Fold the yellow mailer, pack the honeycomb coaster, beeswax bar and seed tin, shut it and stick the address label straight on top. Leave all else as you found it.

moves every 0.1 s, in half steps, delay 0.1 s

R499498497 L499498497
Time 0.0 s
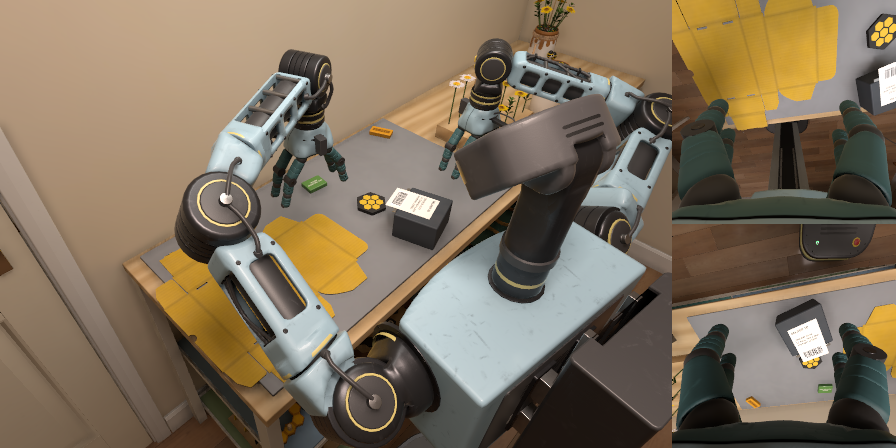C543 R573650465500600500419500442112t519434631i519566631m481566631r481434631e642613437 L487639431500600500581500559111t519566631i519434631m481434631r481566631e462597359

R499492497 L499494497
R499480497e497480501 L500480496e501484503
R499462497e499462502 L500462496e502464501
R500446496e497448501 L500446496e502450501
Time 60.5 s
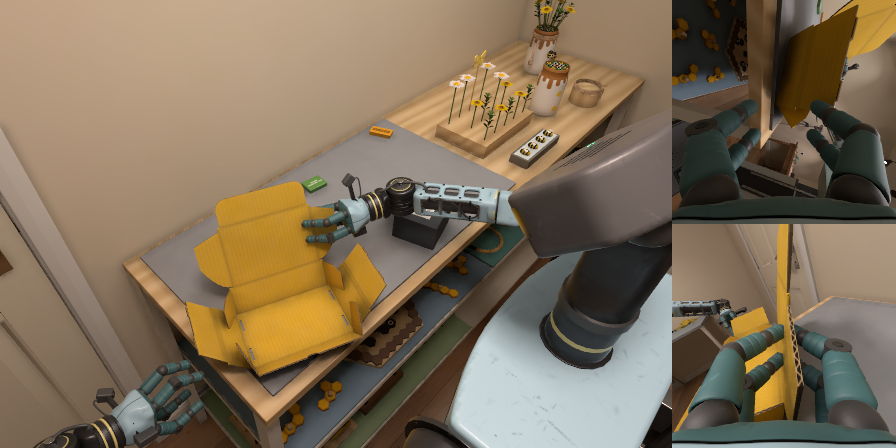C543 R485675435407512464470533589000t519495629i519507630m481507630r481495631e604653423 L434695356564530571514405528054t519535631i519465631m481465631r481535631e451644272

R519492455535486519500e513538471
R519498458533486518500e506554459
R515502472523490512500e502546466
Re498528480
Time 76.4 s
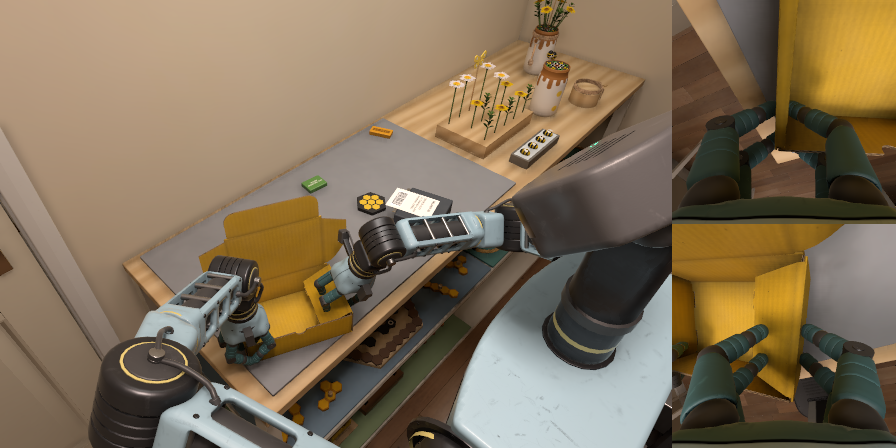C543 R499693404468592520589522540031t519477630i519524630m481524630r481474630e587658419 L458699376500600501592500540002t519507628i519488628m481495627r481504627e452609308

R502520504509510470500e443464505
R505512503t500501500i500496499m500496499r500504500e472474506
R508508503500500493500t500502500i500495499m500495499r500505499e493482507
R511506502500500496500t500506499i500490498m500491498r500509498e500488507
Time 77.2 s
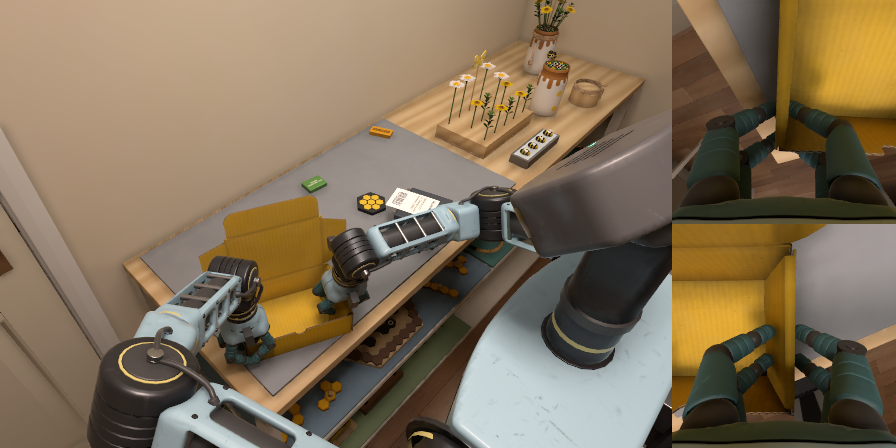C543 R500697405489595529594501535016t519484629i519516629m481516628r481481629e576651421 L458699376500600501592499540002t519507628i519488628m481495627r481504627e452609308

Rt500504499i500490497m500490497r500512496
Rt500504499i500490497r500514495
R503502499t500505498i500489496m500489496r500515494
Rt500506498i500488495m500488495r500517493
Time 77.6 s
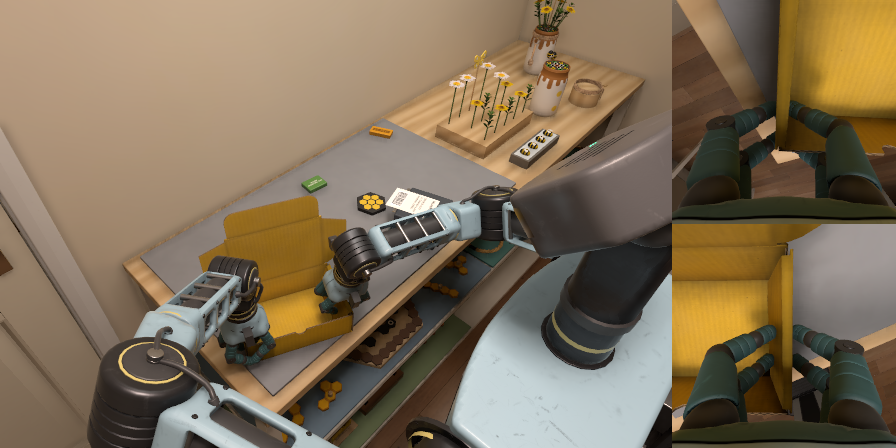C543 R501697406488595529594501535012t519486628i519514628m481514628r481482629e577651421 L458699376500600501592499540002t519507628i519488628m481495627r481504627e452609308

Ri500487495m500487495r500518493
Rt500507497i500486493m500486494r500519492
Rt500508497i500484493m500485493r500520492
Ri500483492m500484493r500521491
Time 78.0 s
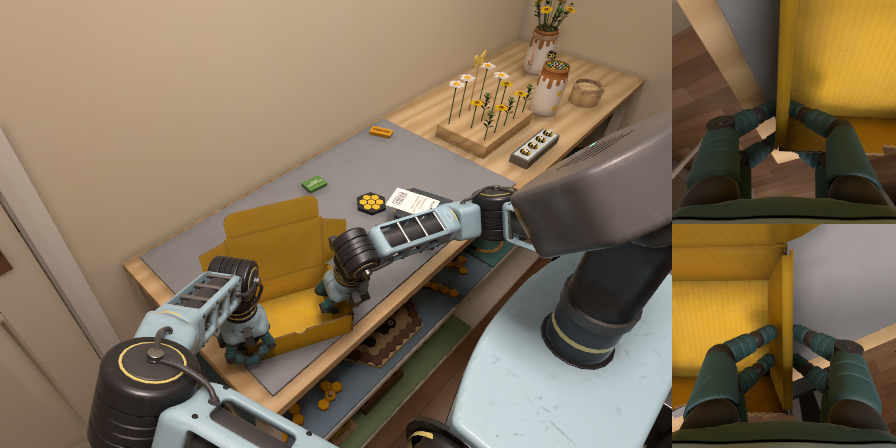C543 R501697406488595529594501535011t519486628i519513628m481513628r481483629e577651421 L458699376500600501592499540002t519507628i519488628m481495627r481504627e452609308

Rt500509497i500482492m500483492
Rt500509496i500481491m500482491r500522490
R501502498t500510496i500480490m500481490r500523489
R501502498499500502500t500510495i500479489m500480489r500524488
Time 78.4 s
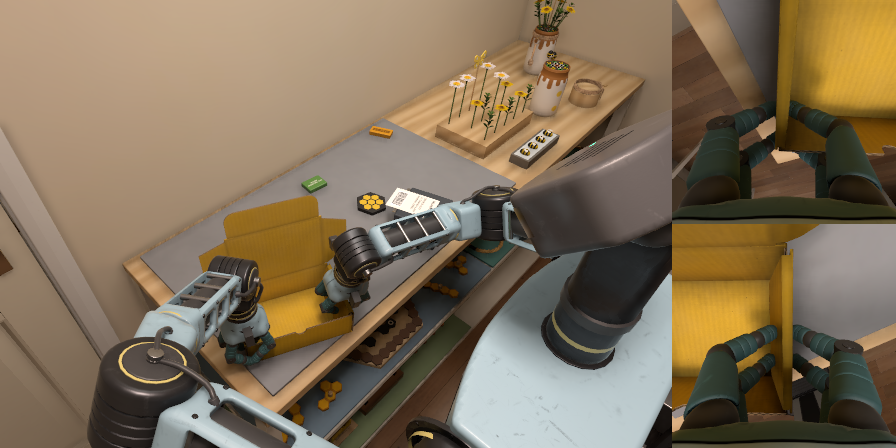C543 R501697406488595529594501534010t519487628i519513628m481513628r481484629e577651421 L458699376500600501592499540002t519507628i519488628m481495627r481504627e452609308

R501500498496500510500t500511495i500478488m500479489
R501498498494498517500i500478488m500478489
R499496497491498522500t500509496m500479489r500517491 Lm500532474r500465464
Rt500510495i500479488m500478488r500518490
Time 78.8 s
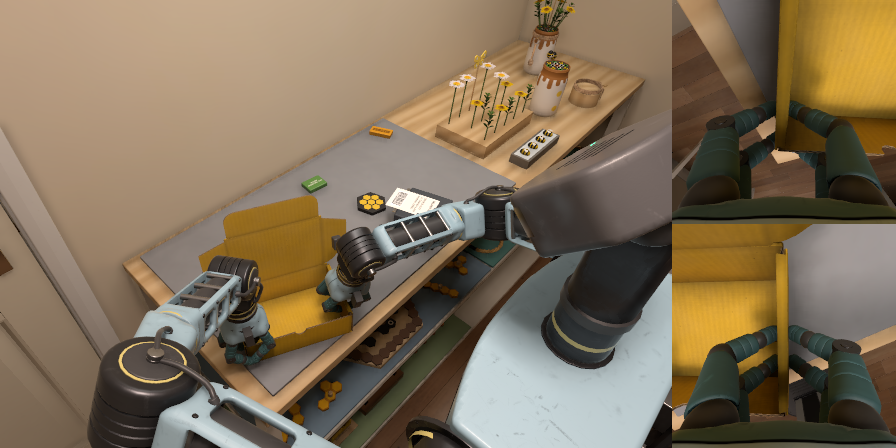C543 R501697406484595527594506534004t519490626i519510627m481510627r481491627e580651422 L458699376500600501592500540002t519507628i519488628m481495627r481504627e452609308

R498500496499500502500t500511494i500479487m500477487r500519489
R498502496505500489500t500513494i500478487m500477486r500520488
R496504495507500481500t500513493i500477486m500476485r500521487
R496506495507500478500t500514493m500475485r500522487
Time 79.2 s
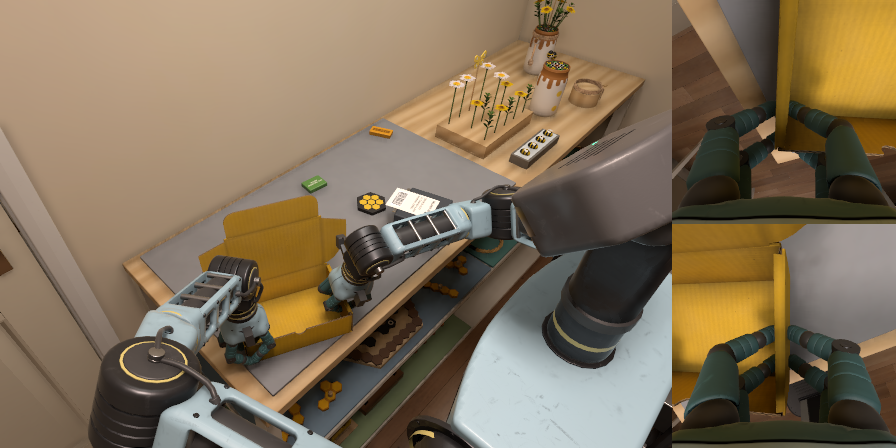C543 R502697406481595526593509534003t519489627i519509627m481510627r481490627e581651422 L458699376500600501592500540002t519507628i519488628m481495627r481504627e452609308

R496508495507500478500i500475484m500474484r500523486
R498508496505500484500t500514493i500474483m500474483r500524485e467486496
R499508497501498498500t500515493i500473482m500473482r500525484e491484506
R499506497496498507500t500515492i500471480m500472481r500526483e510486511
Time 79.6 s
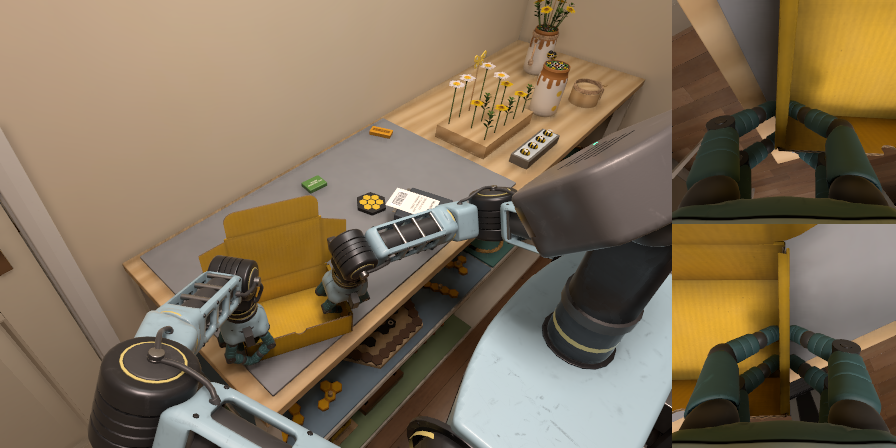C543 R501698406493595531594496534003t519491626i519510627m481510627r481490627e575650421 L458699376500600501592500540002t519507628i519488628m481495627r481504627e452609308

Ri500470479m500471480r500526482
Rt500516491i500470478m500470479r500527481
hold
hold
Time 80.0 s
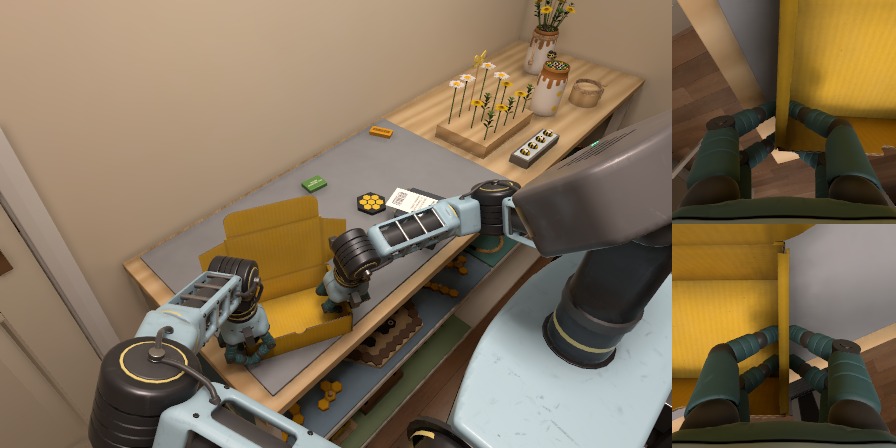C543 R501698406490595529594500534003t519491626i519510627m481510627r481491627e576648422 L458699376500600501592500540002t519507628i519488628m481495627r481504627e452609308

Rt500509496i500481490m500482490r500517491 Lt500490496i500521489m500520488r500477483
Rt500501499i500498499m500498499r500502499 Lt500499500i500502499m500502499r500498499
Rt500498500i500502500m500502500r500498500 Lt500502500i500498500m500498500r500502500
Rt500496500i500503500m500503500r500496500 Lt500504500i500497500m500497500r500504500
Rt500491502i500509501m500509501r500490501 Lt500511501i500491501m500490501r500512501
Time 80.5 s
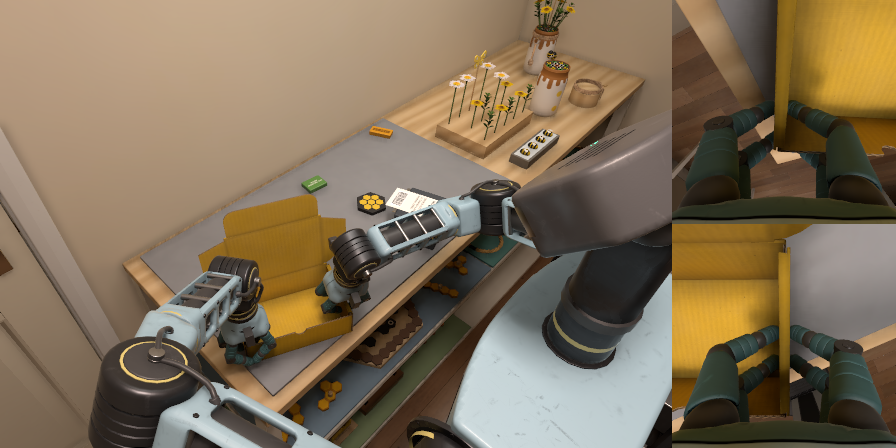C543 R501698406490595529594500535007t519489626i519512627m481512627r481489627e576648422 L458699376500600501592499540007t519509628i519485629m481492628r481506628e452609308

Rt500487504i500513503m500513503r500486503 Lt500517502i500484501m500485502r500520502
Ri500514503m500513503 Li500487502m500485503r500523503
Rt500493503i500508503m500508503r500492503 Lt500508501i500495501m500489502r500521502
Rt500496501 Lt499503501i500500501r500511501
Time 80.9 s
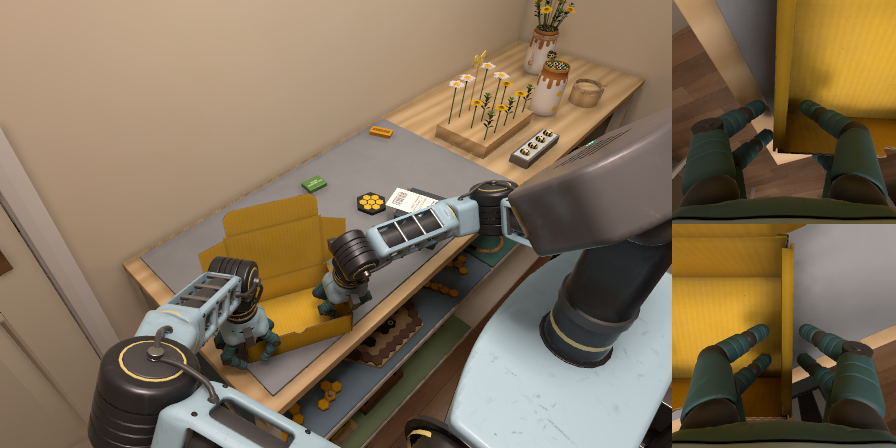C543 R501699406490595529594500535032t519476630i519525630m481525630r481476630e576648422 L458700376500600500592499540036t519525630i519472630m481478630r481526630e452609308

Lm500496501r500500501
Lr500495501
Rr500499500
hold
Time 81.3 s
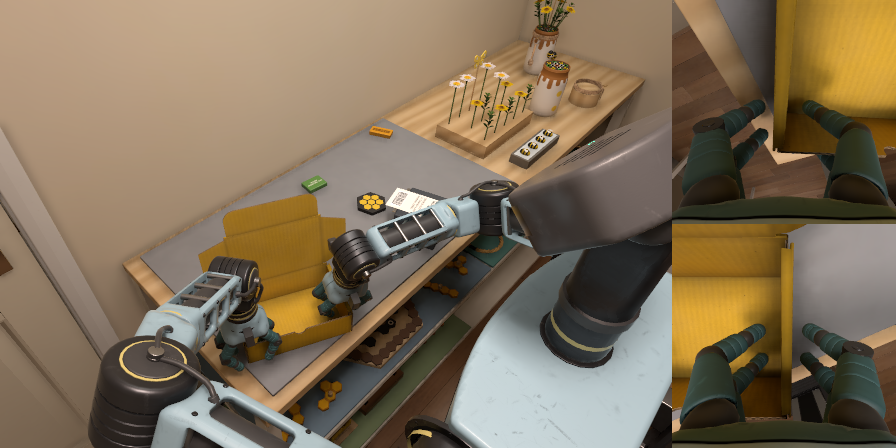C543 R501699406490595529594500535037t519473631i519527631m481527631r481473631e576648422 L458700376500600500592500540037t518527631i519473631m481474631r481529631e452609308

hold
R503496499507504504500t500504501i500494500m500495500r500505500 L501468498t500495500i500504500m500505500r500494500
R503492499513506510500 L503438499
R503488499516508512500t500504500i500494500m500495500r500505500 L501422503503500502500i500504500m500505500r500494500
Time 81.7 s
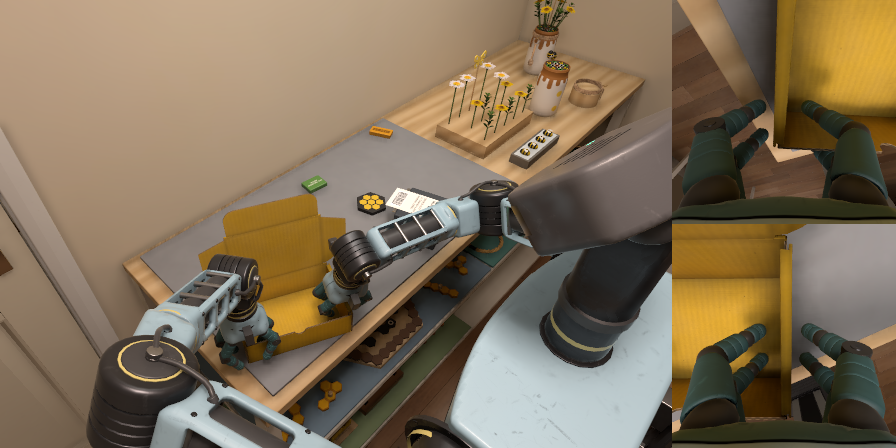C543 R501698406489595531594500534033t519475631i519524631m481525631r481475631e576648422 L458697376500600500592500540033t518524631i519475631m481475631r481525631e452609308

R503488499517508511500t500505500i500495500m500495500r500505500 L497430505510498504500t500496500i500504500m500505500r500494500
R503490502517508511500t500503499i500496499m500497499r500503499 L492454514519496507500i500504500r500496500e498474477
R503490502517508511500t500507498i500490497m500491497r500509497e493490503 L486478522530496509500t501500500i500501500m500501499r500498499e495482474
R502490501517508511500t500502499i500496499m500497499r500503499e492486505 L485492528538496512500t500496499i500506499m500507498r500493498
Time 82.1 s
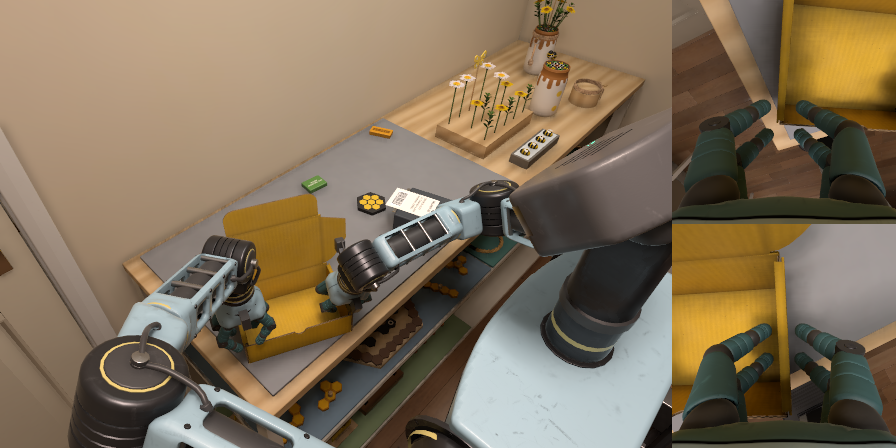C543 R501696406484590541596504529022t519480631i519519631m481520631r481480631e576648422 L457686378497600508591499541024t518520631i519479631m481481631r481519631e451603304

R503488499517508511500t500505499i500492498m500492498r500508498e490482505 L485496528539496513500t500499500i500502500m500501500r500499500
R503488499516508512500t500500501i500500501m500500501r500500501e489484503 L485498528541494514500t500496499i500505499m500506499r500494499
R504490500516508512500t500498502i500505502m500503502r500497502e489486503 L486500527539494513500t500501501i500500501m500498501r500502501e488512474
R503490502517508511500t500497501i500506502e487486502 L490504524540494511500e484528469
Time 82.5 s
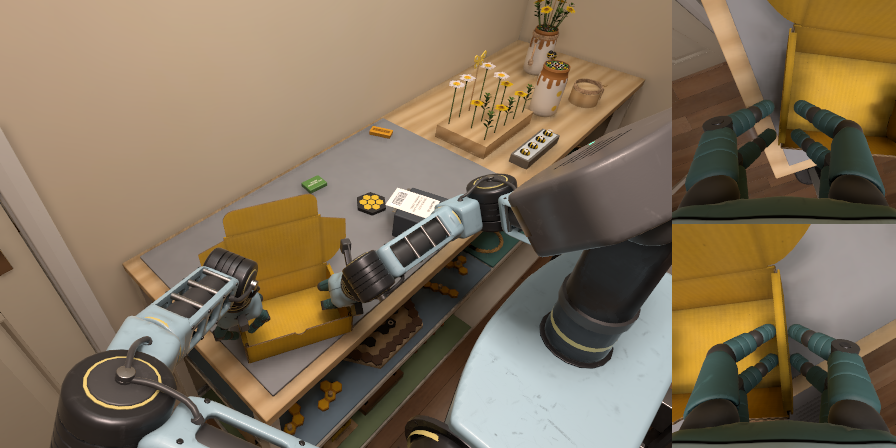C543 R501694407480584551596508525013t519484630i519513630m481514630r481485630e575646423 L453685384489594531590496543018t518517630i519483630m481484630r481515630e450601299

R503490502517508511500e486486500 L491508518540494511500e485536467
R502488501517508511500i500502500e484486499 L494516513541492509500
R502488501517508511500t500505500i500495500m500495500r500505500e484486499 L497520508542490508500t500495500i500505500m500505500r500495500
R502488501517508511500e482486498 L499522506541490506500m500505500
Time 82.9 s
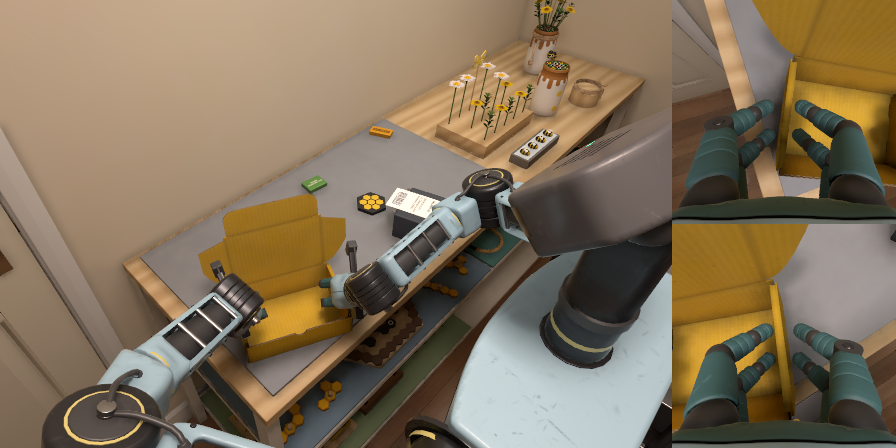C543 R502692408477577560597512521020t519482631i519518631m481518631r481482631e573643423 L451687388482583552589491546020t518519631i519482631m481482631r481518631e448606293

R503490499516508512500i500495500m500495500r500505500e483488497 L499520506539492505500t500494500i500506500m500505500r500495500
R503492499511506509500t500505500i500494500m500495500r500505500e488492497 L498514503527494505500t500494500i500505500m500505500r500495500
Rt500505500i500495500m500495500r500505500 Lt500494500i500505500m500505500r500495500
Rt500505500i500494500m500499500r500505500 Lt500494500i500505500m500500499r500495500
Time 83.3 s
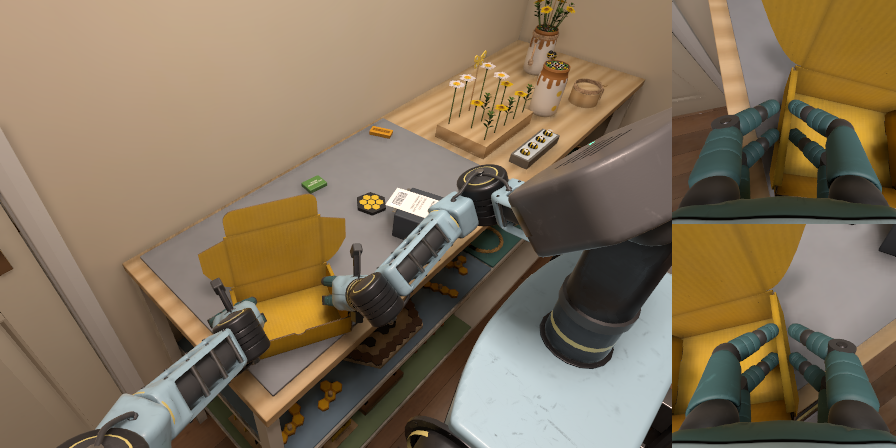C543 R502691408475570567597516518007t519488631i519511631m481513632r481488631e570641423 L451690389477570567587484547006t518511631i519488631m481487631r481512631e446615287

Rt500505500i500494500r500500499 L502500501t500494500i500505500m500499500r500500499
Rt500505500m500500499r500500499 Li500505500
R502500501t499501499i500497498m500494498r500506498 Lt500497498i500505498m500507498r500493497
Rt499504497i500492495m500488495r500512496 Lt500498498
Rt500501498i500496497m500492498r500508498 Li500504497m500507498
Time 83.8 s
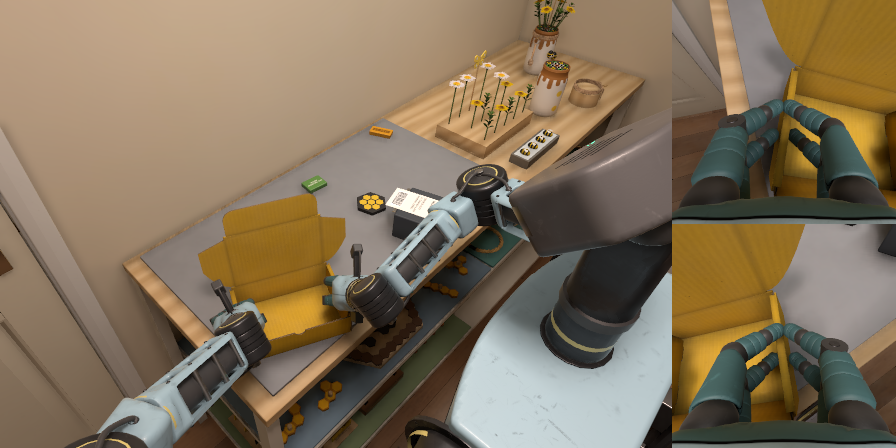C543 R502691408475570567597516518000t519493631i519506631m481512631r481489631e570641423 L451690390476570568587484547000t518506631i519493632m481488631r481511631e446617287

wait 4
R504500500
hold
hold
hold
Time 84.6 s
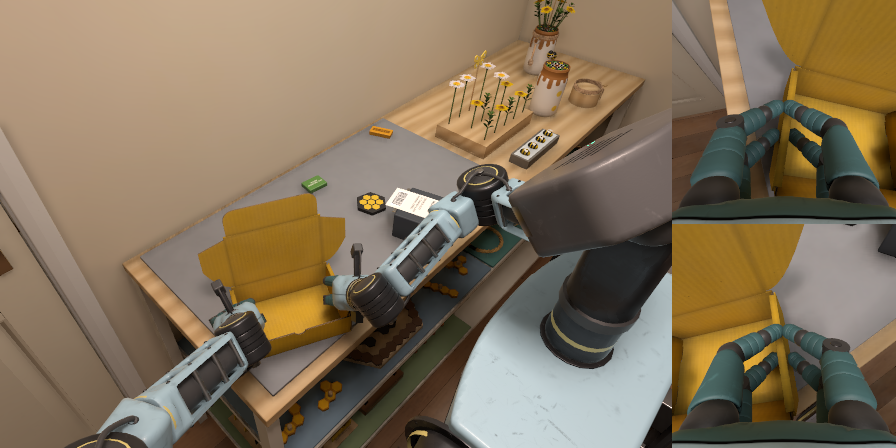C543 R502691408475570567597517518000t519492630i519506630m481511632r481489632e570641423 L451690390476570568587484547000t518506631i519493630m481488631r481511631e446617287

R503506499 L504504500
R500510500e491492499 L506510501
R500514500e490486501 L506514501
R500516500e488486500 L504516500
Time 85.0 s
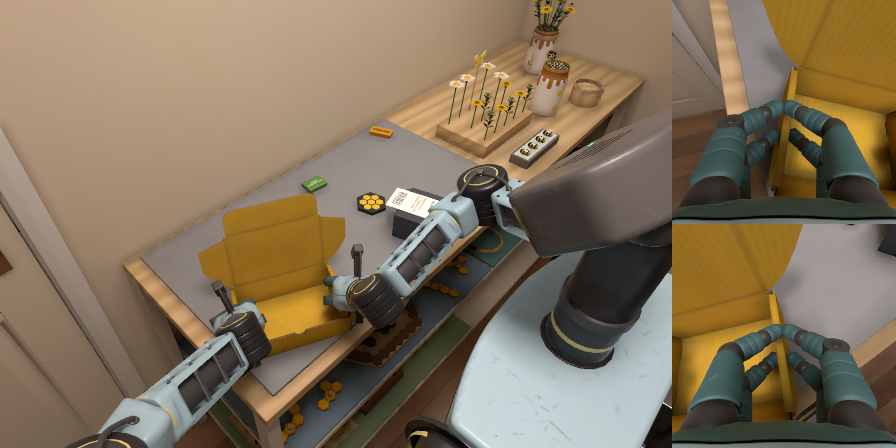C543 R502691408475570568597517518000t519492630i519506630m481511632r481489632e570640423 L451691390476569568587484547000t518506631i519493630m481488631r481510631e446617287

R500518500t500504499i500494498m500491496r500510496e491490499 L503518499t500497498i500506497m500509496r500491497
R500522500t499508497i500488494m500485493r500516493e491490499 L503522499t500492496i500512494m500516493r500485493
R501526503t499510496i500484492m500481490r500520490e492494497 L502526501t499490495i500516492m500520491r500482491
R501528503e492496497 L502528501
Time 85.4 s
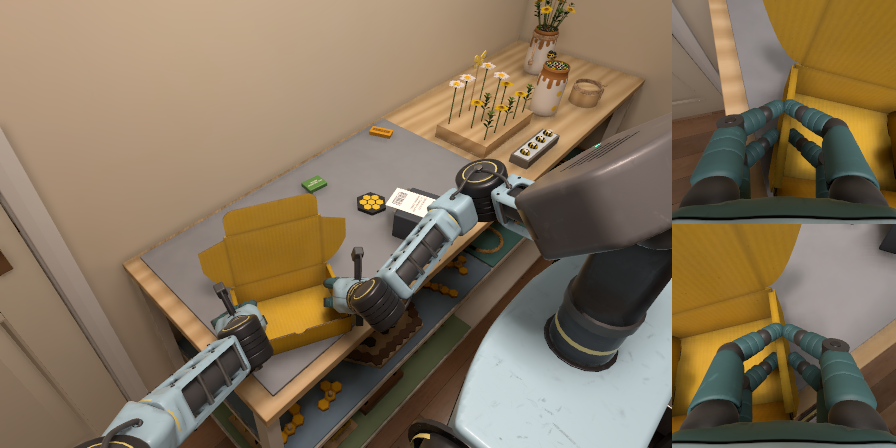C543 R502692408475568568597517518000t520493630i519505630m481511632r481490632e568638423 L451692390476569569587484547000t520506630i519494630m481488631r481509631e446618287

R501528503e497502498 L502528501
Re497502498
R500522504 L502522501
R500518504e496492500 L500518500
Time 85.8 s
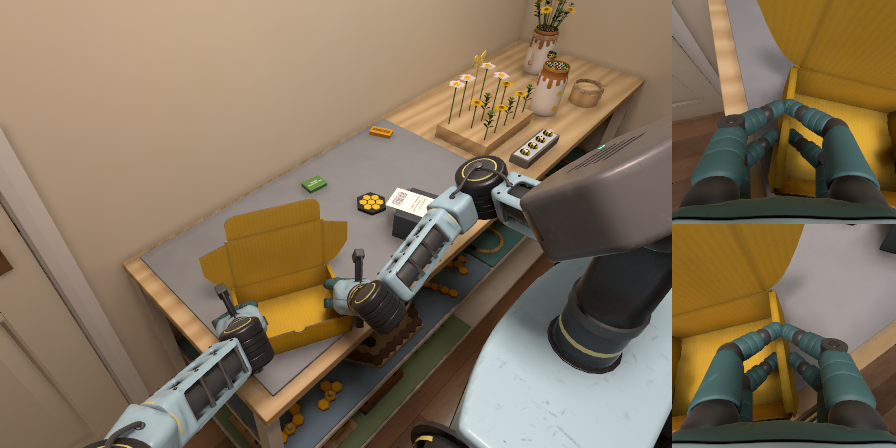C543 R502692408474567569597518519000t521492630i519503630m481511631r481490631e567636423 L451692390475568569587484547000t520505630i519495630m481488631r481508630e446619288

R500512504e494484501 L500514500
R501508503e494482501 L502510501
L502508501
hold
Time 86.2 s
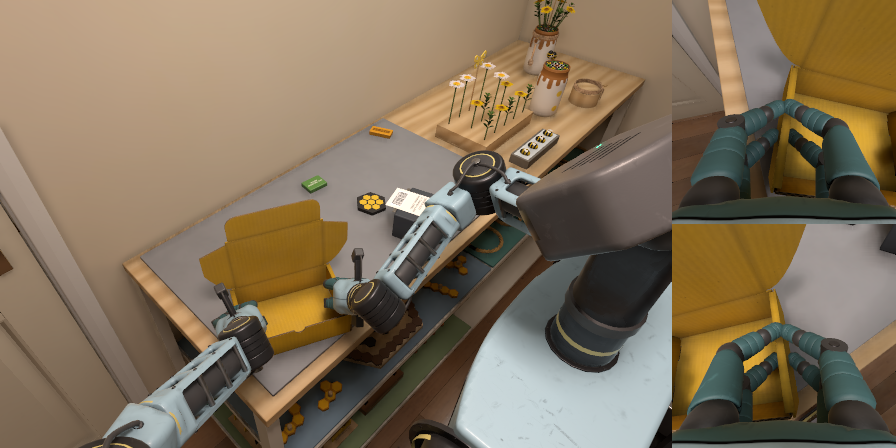C543 R502692408475568569597517519000t521493630i519503630m481511631r481490631e566633423 L451692390476568569587484547000t520505630i519495630m481488631r481508630e446619287

hold
R501506503t498513494i500482489m500476488r500523487 L503506499t499487494i500519490m500524488r500478489
R501502506497500498500t498522487i500470477m500464475r500535475e500482504 L503502499498498499500t499478487i500531478m500536476r500466477
R503500514497490498500t498528481i500463466m500457464r500542464e508470510 L512502496498490499500t499473481i500538467m500544465r500459466
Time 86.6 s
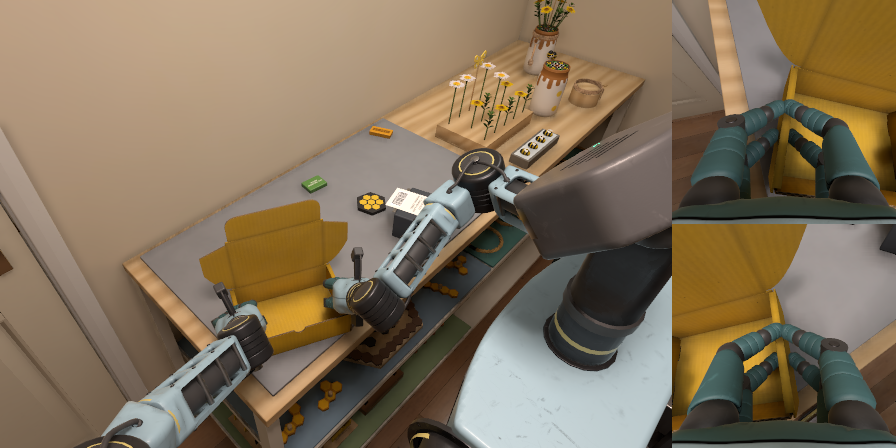C543 R502692408475569568597517519000t520493629i519503630m481511631r481491631e566632423 L451692390476569568587484547000t520505630i519495630m481488631r481508630e446618287

R505502526498480499500m500456464r500542464e526464519 L521502489498480499500t499473480m500544464r500459465
R507502542498468499500e555466529 L537500483498466499500
R508500552498460499500e573466534 L548500480498458499500t499474481i500538466
R507500556498454499500e586468532 L555500480501454498500
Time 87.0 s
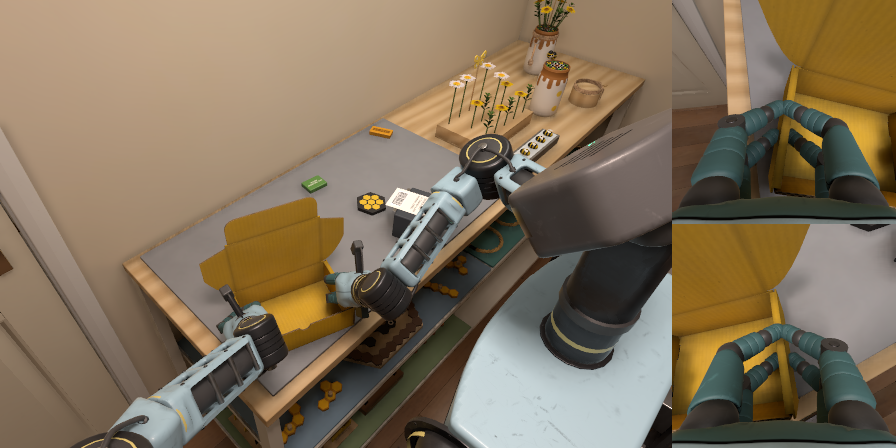C543 R502692412467569564594516532000t520494629i519503629m481511631r481492631e569627426 L454692388467569564579484559000t519504629i519495630m481489631r481508630e446620289

R503502556497452501500 L556500483500452500500
R498502553499452502500 L557502484500450500500
R494502551499452502500 L558502486500450500500
R493500550500452500500i500463466 L561500489500450500500
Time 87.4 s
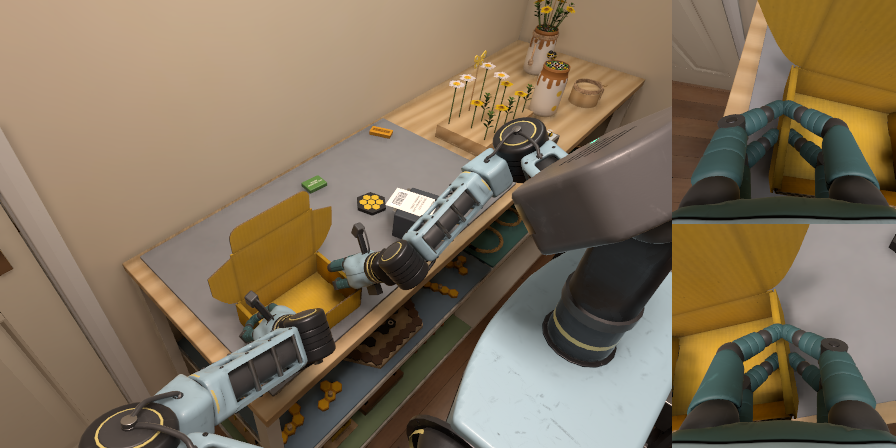C543 R502692422449569552580516557000t520494628i519503629m481511631r481492631e585622432 L463692384450569552559484579000t519504629i519495630m481489631r481508630e448624298

R489500548498452499500 L562500491500450500500e539530585
R487502544498452499500e557492503 L564502495500450500500e546516592
R484502542497452501500e549502500 L565502498501452498500e554500595
R483502539497452501500e538506500 L566500501499452497500e563488596
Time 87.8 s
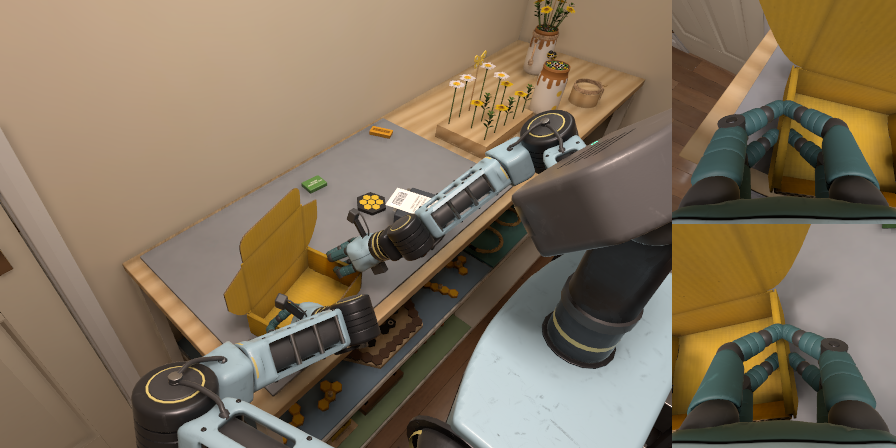C543 R499692430437569535560515579000t520494628i519503629m481511631r481492631e597619433 L473692383437569535533484593000t519504629i519495630m481489631r481508630e454629312

R481502535498454499500e522504499 L564500502498454499500e567484589
R483502527500462500500e507500500 L554500503500460500500e564484575
R486502519500472500500e497498498 L540500504500470500500e552482556
R489502510500484500500e493498500 L523500500501482498500
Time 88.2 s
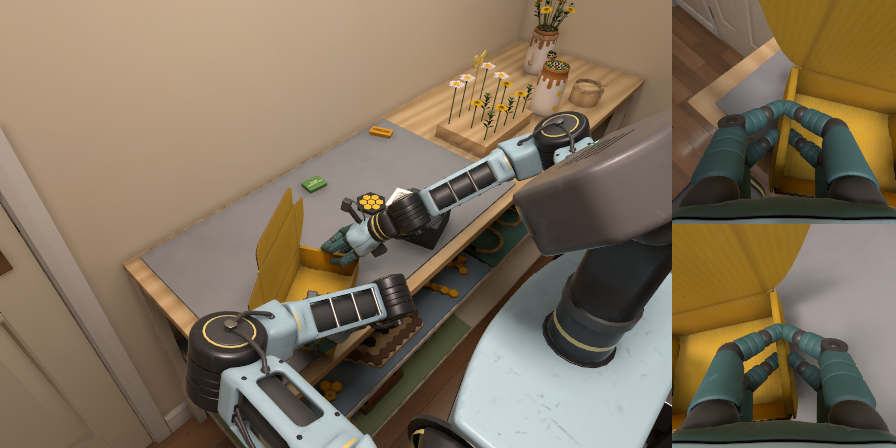C543 R496692435430569517537516592000t520494628i519503629m481510631r481491631e603619432 L484692383430569517508484598000t519504629i519495630m481489631r481508630e465626328

R493500503498492499500e493500500
Re494498501 Lt500474482
L499500497500498500500
hold
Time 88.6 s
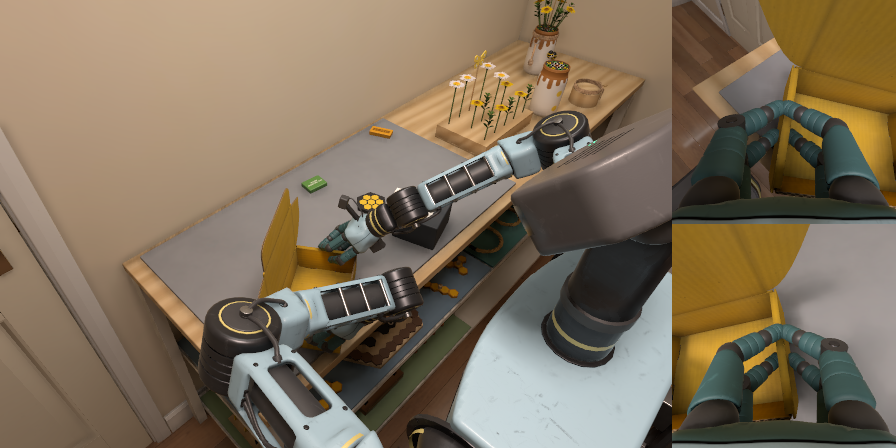C543 R495692436429569512532516593000t520494628i519503629m481510631r481491631e602619433 L486692383429570513502484599000t519504629i519495630m481489631r481508630e469625332

hold
Rt499526483i500463467m500457465r500541465 Li500538467m500542465
Rt499517490i500474479m500467477r500531477 Lt499484489i500528479m500533477r500469478e502488504
R499498497t499497499i500499496m500492494r500507494 L499498497t499504499i500503496m500508494r500494495
Rt499483503i500519502m500512500r500486500 Lt500519502i500483501m500489500r500514500e504482505
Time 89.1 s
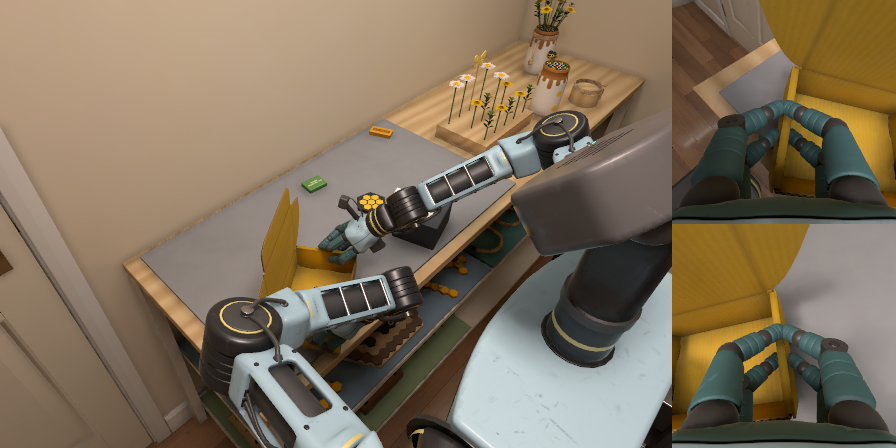C543 R495692436429569512532516593000t520494628i519503629m481511631r481491631e602619433 L486692383429569512502484599000t519504629i519495630m481489631r481508630e469624332

Rt499482503i500521502m500516500r500484500 L499496497t500519503i500480502m500485500r500517501
R500492496t499483503m500517501r500483501 L499490497t500516503m500484501r500519501
R503462499500502500500t500493501m500508501r500491501e497498501 L499462494501500498500t500507501m500492501r500510501e493468496
R506432509499508497500t500495500i500507500m500505500r500495500e511494497 L497430489504500493500t500503500i500495500r500504500e483436485
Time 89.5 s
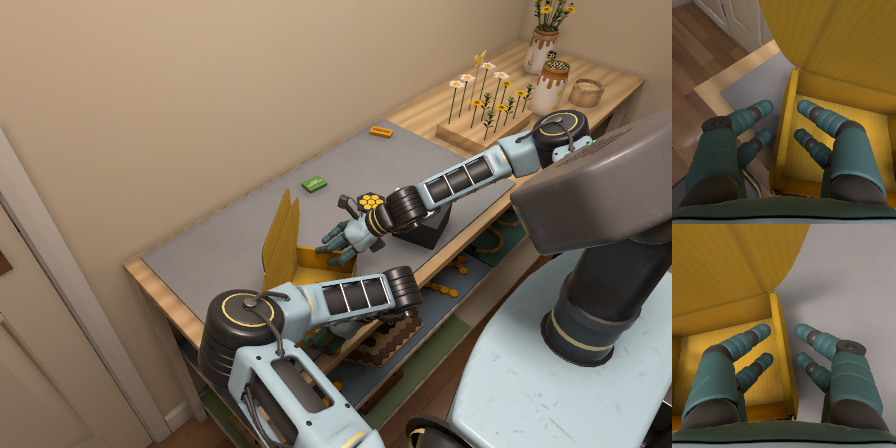C543 R495692436429570512532516593028t519477631i519521631m481523631r481477631e602618433 L486691383429570512502484599027t519523631i519479631m481477631r481523631e470622333

R521428534495520492500t500486500i500516500m500514500r500486500e519454495 L491418466508498479500e456428454
R537444561493536489500t500479500i500522500m500520500r500480500e515452495 L484424443513494464500r500499500
R549462584490550482500t500483500i500518500e510458495 L478434422516492451500
R555472598489558479500e512474496 L473442415519492443500
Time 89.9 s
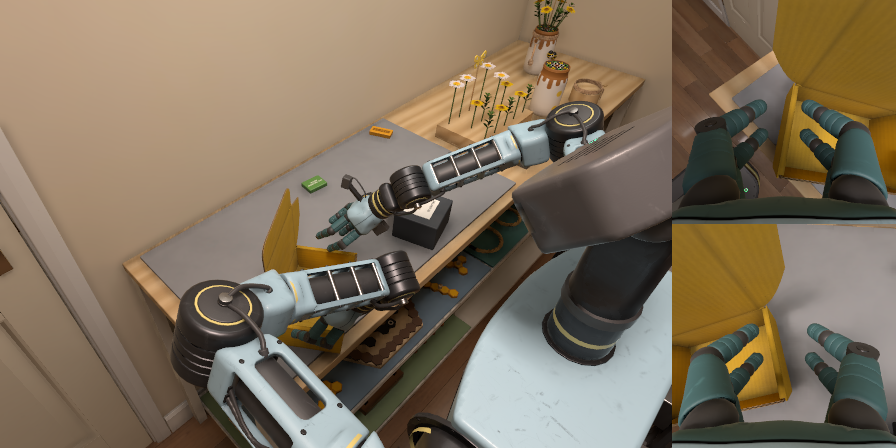C543 R499681442433572518543517589057t519462632i519536631m481536631r481464631e606613432 L485679379437576515499480598035t519526631i519474631m481474631r481527631e463611325

R561478606488560478500e499480497 L469450417521492440500
R563478610488562478500 L467458425522490438500
R563478610488564478500 L464470437522490438500
R562478609489564476500 L459480449522490438500
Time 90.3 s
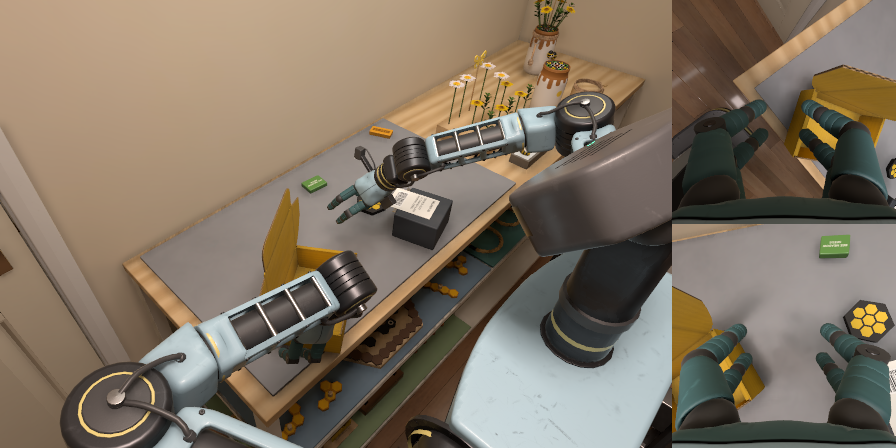C543 R509677461452582532573516567076t519453631i519546631m481546631r481454631e608609431 L480670365466591523485470594035t519526631i519474631m481474631r481526631e448609296

R561478611489562476500 L454488460522490438500
R561480611489562476500 L452494468522490438500
R561480611489562476500 L450498474522492438500
R558480604489560479500 L452500475523492441500
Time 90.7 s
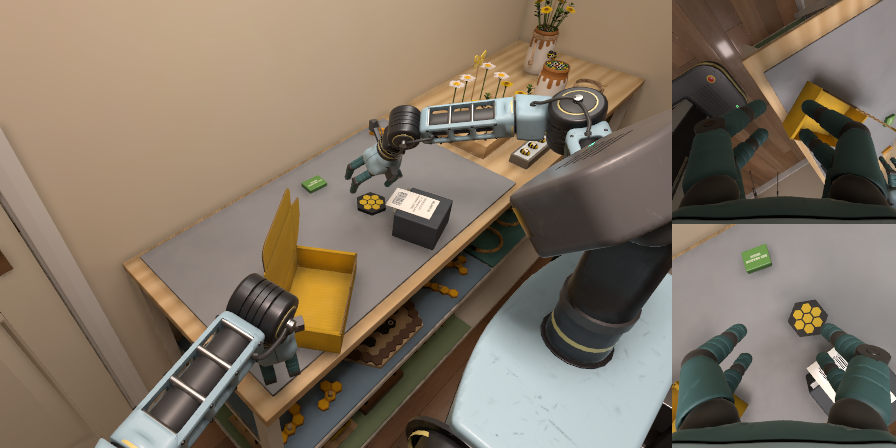C543 R521674481478589539594509534077t519453631i519546631m481546631r481454631e602607431 L473668357501594535468467589035t519526631i519474631m481474631r481526631e447615266

R540484572492542486500 L451500477523492441500
R521492534498522492500 L450502474524490439500
R508496510 L452502475522490438500
L453502473522490438500
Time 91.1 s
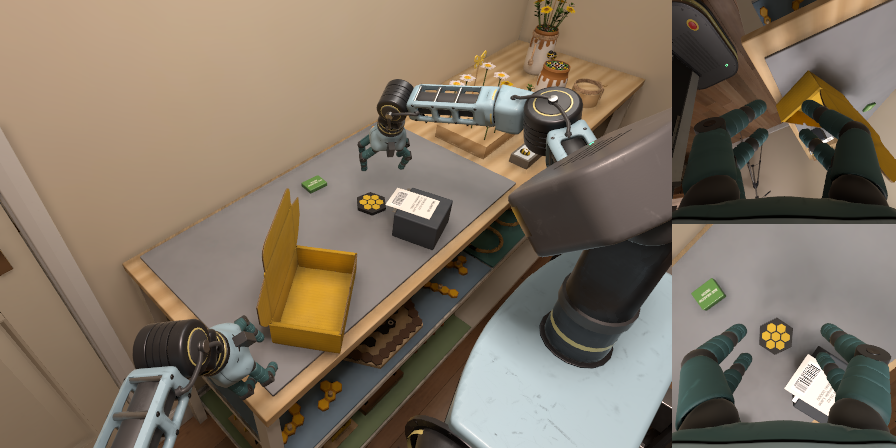C543 R528671495497593536600501507077t519453631i519546631m481546631r481454631e593607432 L465668354532582547452471583035t519526631i519474631m481474631r481526631e452620251

L454502476524492439500
L453502478524492439500
L454502479524492439500
L455502477523492441500
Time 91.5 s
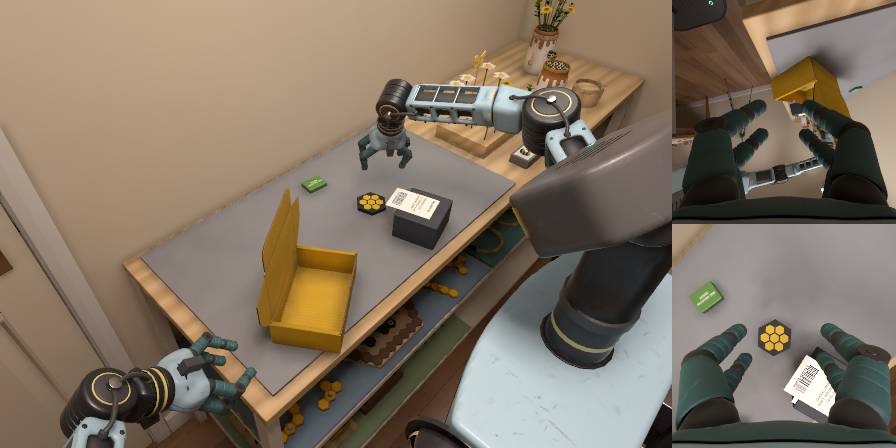C543 R529671495498593537600500506077t519453631i519546631m481546631r481454631e593607432 L457668350556558559438482576035t519526631i519474631m481474631r481526631e454622247

L455502477523490441500
L459502479521490443500
L472502485515494460500
hold
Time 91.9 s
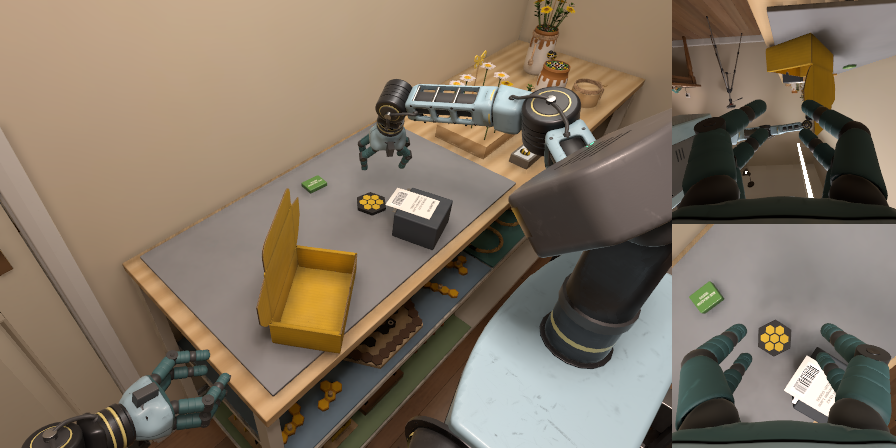C543 R529671495498593538600500506077t519453631i519546631m481546631r481454631e593607432 L449668346568526568430496571035t519526631i519474631m481474631r481526631e453627249

hold
L503498499501500498500
hold
hold
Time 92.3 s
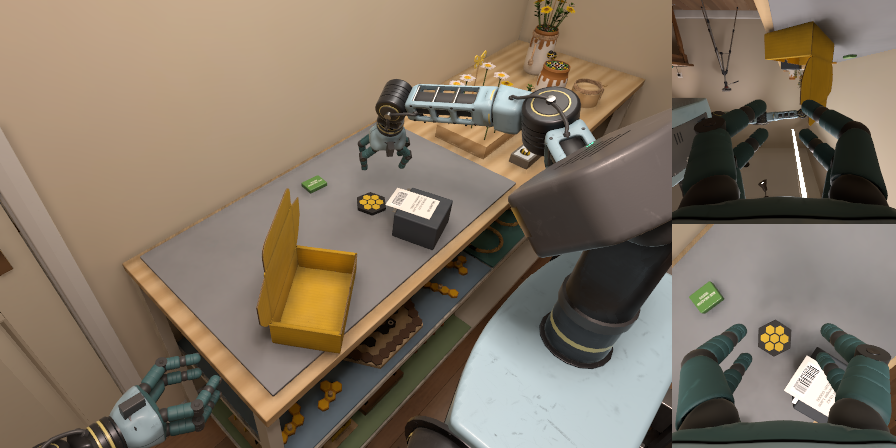C543 R529671495498593538600500506077t519453631i519546631m481546631r481454631e593607432 L447668345569517570429500570035t519526631i519474631m481474631r481526631e453629251

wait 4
R502498497
hold
hold
hold
B500498502
B499491509
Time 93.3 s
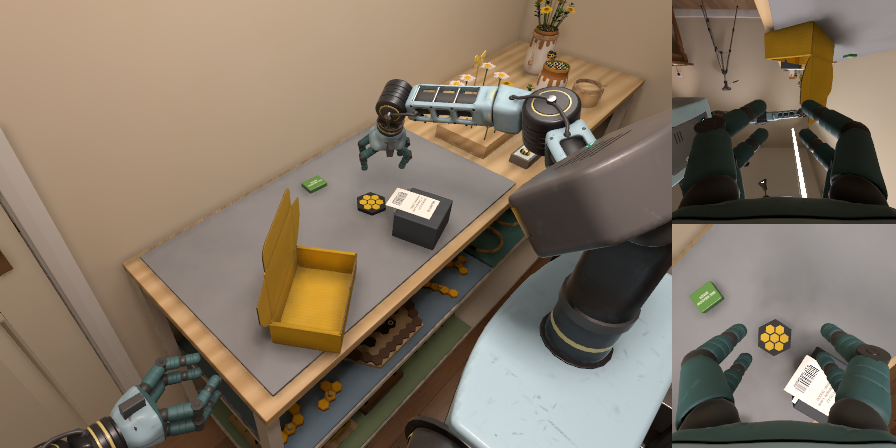C543 R529671495498593538600500506077t519453631i519546631m481546631r481454631e593607432 L447668345569517570429500570035t519526631i519474631m481474631r481526631e453629251

B498480518
B498470527
B497460535
B497452543
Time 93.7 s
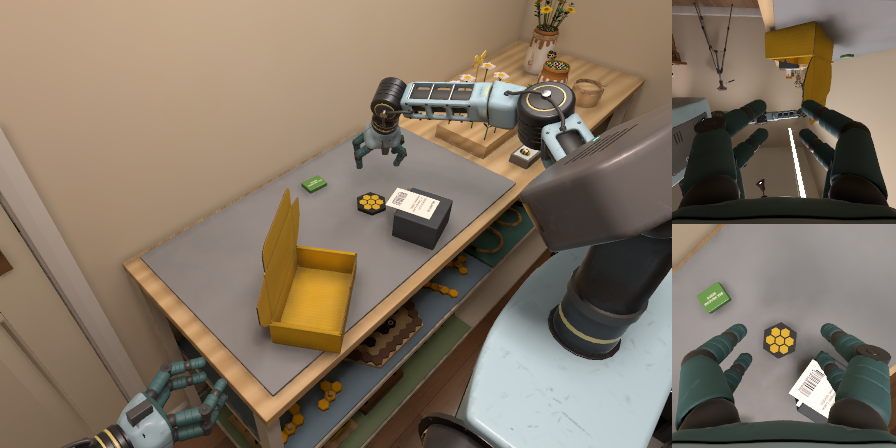C543 R525671497496593538599500511077t519453631i519546631m481546631r481454631e593607438 L451668343566517573426500567035t519526631i519474631m481474631r481526631e462629250

L504498500 B497445550
B497440555
B496436558
B496434561
